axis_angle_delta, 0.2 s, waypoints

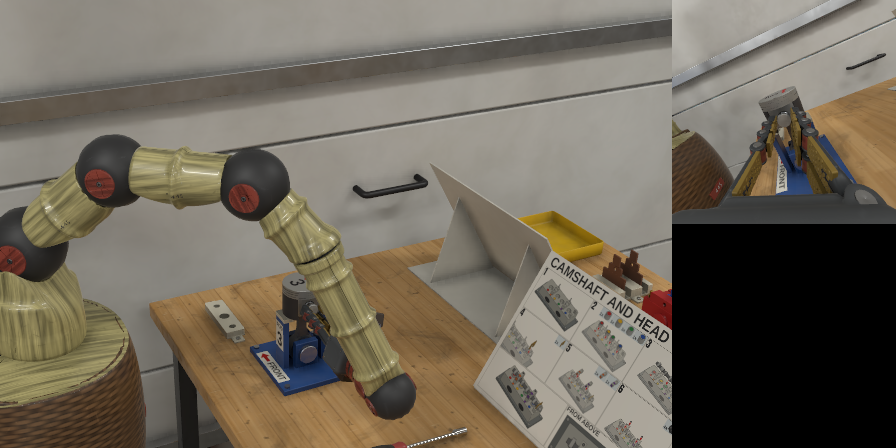R 513 -119 148, -1 100 0, 94 0 -34, 22. Base. Camera -174 -1505 1092, 42 80 -44, 89 -45 2

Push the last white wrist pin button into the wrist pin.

position: 0.1 0.6 0.0; rotation: -0.32 -0.93 0.17 0.7; gripper: 1.2
base: 0.0 0.0 0.0
